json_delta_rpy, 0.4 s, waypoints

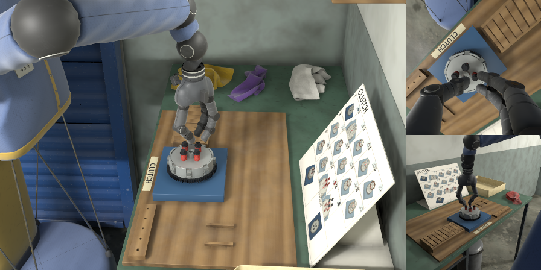R 667 -82 944, 0 0 -100, 56 83 0, 13, tips 0 -18 176, 15 17 178, -15 17 178. Base. Camera 1049 -1318 1805, -23 80 -56, 96 26 -3

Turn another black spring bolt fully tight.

{"arm": {"position": {"x": 1.5, "y": -0.3, "z": -9.7}, "rotation": {"roll": 0.0, "pitch": -0.2, "yaw": 26.0}, "grip": 0.07, "thumb": {"thumb_x": 0.0, "thumb_y": 2.0, "thumb_z": 0.0}, "index": {"index_x": 0.0, "index_y": -2.7, "index_z": -0.1}, "middle": {"middle_x": 0.0, "middle_y": -2.6, "middle_z": 0.0}}}
